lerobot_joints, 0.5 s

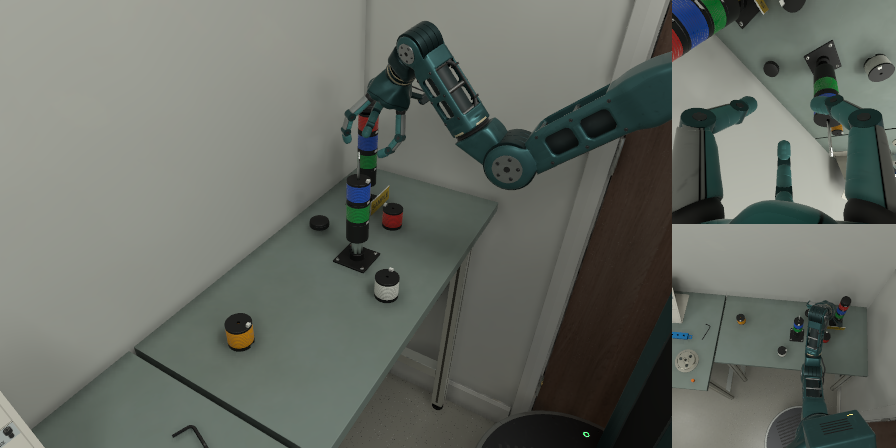R joints 24 40 99 -25 -101 -120, 579 -238 255, 40 5 -92, -3 100 4, 71, tips 0 -44 152, 38 22 152, -38 22 153. Torso joints 761. Camera 515 754 718, 11 -82 -56, -99 -13 -1
{"j1.pos": 23.9, "j2.pos": 39.7, "j3.pos": 99.3, "j4.pos": -25.3, "j5.pos": -101.2, "j6.pos": -120.3, "grip.pos": 48, "thumb_x.pos": 0.0, "thumb_y.pos": -44.3, "thumb_z.pos": 152.3, "index_x.pos": 37.9, "index_y.pos": 21.9, "index_z.pos": 152.4, "middle_x.pos": -37.8, "middle_y.pos": 21.8, "middle_z.pos": 152.8, "t1.pos": 760.8}

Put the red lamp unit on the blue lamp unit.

{"j1.pos": 23.5, "j2.pos": 35.7, "j3.pos": 96.1, "j4.pos": -37.0, "j5.pos": -104.1, "j6.pos": -101.4, "grip.pos": 48, "thumb_x.pos": 0.0, "thumb_y.pos": -44.5, "thumb_z.pos": 152.3, "index_x.pos": 38.1, "index_y.pos": 21.8, "index_z.pos": 152.4, "middle_x.pos": -37.2, "middle_y.pos": 21.6, "middle_z.pos": 152.7, "t1.pos": 760.8}
